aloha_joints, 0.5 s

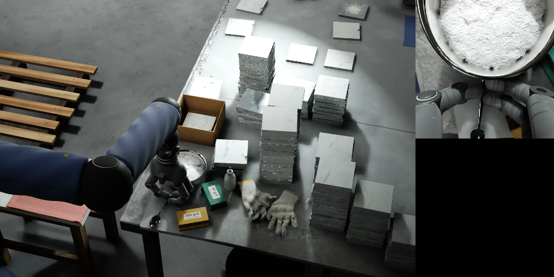R joints 91 47 -113 98 -68 -3 -169, 752 -339 724, 0 0 -100, 64 -77 0, 1, tips 0 -14 159, 15 10 160, -15 8 160. Torso joints 647. Camera 229 -1572 2351, 33 62 -72, 87 -49 -2
[1.593, 0.822, -1.970, 1.718, -1.194, -0.044, -2.950, 0.00, 0.000, -0.014, 0.159, 0.015, 0.010, 0.160, -0.015, 0.008, 0.160, 0.647]

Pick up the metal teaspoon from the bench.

[1.622, 0.878, -1.884, 1.771, -1.283, -0.035, -2.433, 0.00, 0.000, -0.011, 0.157, 0.015, 0.008, 0.159, -0.015, 0.007, 0.159, 0.647]
